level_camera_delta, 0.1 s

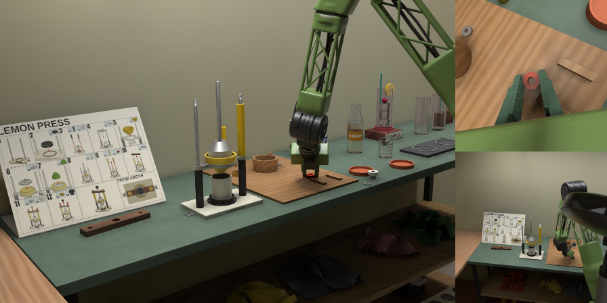R 246 522 1652, 12 79 60, 98 0 -19, 26. Base. Camera 536, -1 25 97, 100 3 0

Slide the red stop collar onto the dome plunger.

R500499500500500500494 B500500500
